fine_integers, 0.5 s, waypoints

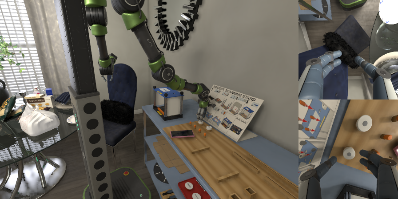R 630 -276 71, -5 -1 -100, -97 -25 5, 55, tips 0 -37 145, 12 36 147, -12 36 146. L 248 638 254, 0 0 -100, -93 37 0, 32, tips 0 25 145, 12 -25 146, -12 -25 147. Base. Camera -256 -867 582, 53 77 -34, 82 -57 -2
63002,-27554,7053,24607,-18965,-490,5511,0,-3658,14530,1151,3571,14652,-1152,3554,14631,24846,63849,25357,-17652,25970,27,3245,0,2496,14516,1151,-2450,14640,-1152,-2468,14674,0,0,0

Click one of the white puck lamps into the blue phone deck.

62741,-27450,4239,24599,-18966,-432,5555,0,-3684,14532,1151,3604,14655,-1152,3530,14626,24792,63835,25376,-17653,25967,21,3263,0,2520,14521,1152,-2460,14634,-1151,-2532,14671,14,0,-2
